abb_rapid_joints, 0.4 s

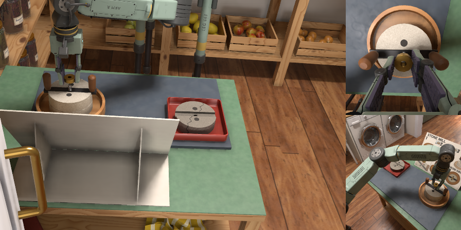R joints -14 110 84 68 73 102 -69, 781 -224 147, 0 0 -100, 21 -98 0, 31. Torso joints 520. Camera 1773 158 886, -77 -5 -64, -14 99 10
MoveAbsJ [-14.4,110.2,84.2,68.4,73.1,102.5,-68.8], vmax, fine, tool0;
g_MoveTo 30.6;
Set_torso [519.9];

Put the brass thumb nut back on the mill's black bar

MoveAbsJ [-14.6,109.8,84.4,69.0,73.4,101.9,-68.6], vmax, fine, tool0;
g_MoveTo 19.9;
